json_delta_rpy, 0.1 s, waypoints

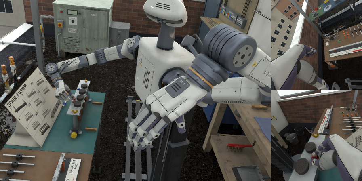R 404 -344 1016, -64 31 -70, 40 92 4, 2, tips 15 34 124, 16 58 125, 7 44 66, -10 42 59, -21 40 54. L 348 535 1495, 0 0 -100, -100 0 0, 96, tips 15 12 123, 21 -106 124, 4 -106 125, -13 -107 122, -28 -104 102. Base. Camera 568 869 1832, -36 -78 -52, -93 36 10

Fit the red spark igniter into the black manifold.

{"right": {"position": {"x": -0.2, "y": 0.0, "z": -0.3}, "rotation": {"roll": 0.6, "pitch": 0.0, "yaw": -0.1}, "grip": 0.00, "thumb": {"thumb_x": -1.0, "thumb_y": 2.0, "thumb_z": 0.0}, "index": {"index_x": 0.0, "index_y": -2.0, "index_z": 0.0}, "middle": {"middle_x": 0.0, "middle_y": -0.1, "middle_z": -0.4}, "ring": {"ring_x": -0.1, "ring_y": 0.0, "ring_z": -0.2}, "little": {"little_x": 0.4, "little_y": 0.0, "little_z": 0.2}}, "left": {"position": {"x": 0.2, "y": -0.2, "z": 0.0}}, "base": {"forward": -0.2, "left": -0.5, "turn_left": 0.0}}
